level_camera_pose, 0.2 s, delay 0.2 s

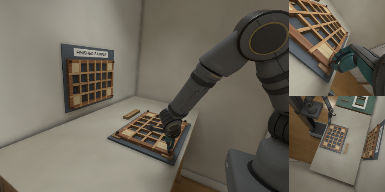R 147 376 544, 3 100 4, 45 -5 89, 7, tips 13 29 104, 20 49 105, 5 47 105. Base. Camera 1236, 2 27 96, 100 -9 0
R537594386503600504545495589007t500500500i500500500m500500500 B500500500

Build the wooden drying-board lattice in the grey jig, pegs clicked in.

R537595386503600504545495589000t499509497i499496499m500495498
